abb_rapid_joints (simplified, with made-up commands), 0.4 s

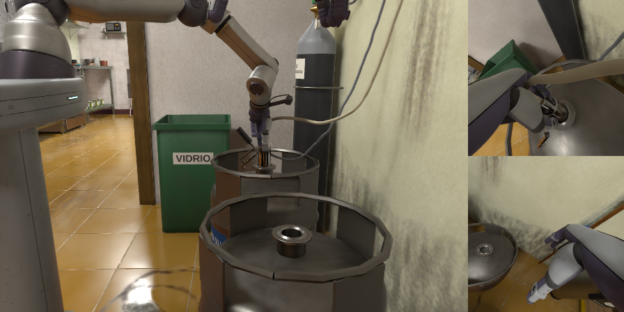R joints 4 22 126 -115 11 99, 533 -229 894, -3 5 -100, 100 6 -3, 106, tips 16 -12 136, 28 115 137, 5 116 138, -18 116 134. L joints 27 72 54 107 -51 -64, 562 521 577, 4 -2 -100, 5 -100 2, 50, tips 16 -19 137, 26 -85 138, 6 -85 138, -11 -31 88. Camera 505 -632 832, -4 97 -25, 100 4 0
T_ROB_R: MoveAbsJ [4.1,22.1,125.7,-115.0,10.6,99.2], v10, fine, tool0;
T_ROB_R: g_MoveTo 105.6;
T_ROB_R: Set_thumb [16.4,-12.2,135.7];
T_ROB_R: Set_index [28.4,114.7,137.3];
T_ROB_R: Set_middle [5.5,115.8,137.9];
T_ROB_R: Set_ring [-17.6,115.8,133.9];
T_ROB_L: MoveAbsJ [26.9,72.2,54.4,107.0,-50.8,-64.1], v10, fine, tool0;
T_ROB_L: g_MoveTo 49.8;
T_ROB_L: Set_thumb [16.3,-18.7,137.2];
T_ROB_L: Set_index [25.5,-84.7,137.7];
T_ROB_L: Set_middle [5.5,-85.1,137.8];
T_ROB_L: Set_ring [-10.9,-30.8,88.3];

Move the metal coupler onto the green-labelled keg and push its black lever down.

T_ROB_L: MoveAbsJ [26.6,73.3,51.8,108.4,-52.4,-66.0], v30, fine, tool0;
T_ROB_L: g_MoveTo 36.5;
T_ROB_L: Set_thumb [16.3,-24.8,137.0];
T_ROB_L: Set_index [25.4,-79.1,137.6];
T_ROB_L: Set_middle [5.5,-77.2,137.7];
T_ROB_L: Set_ring [-10.9,-30.2,88.6];
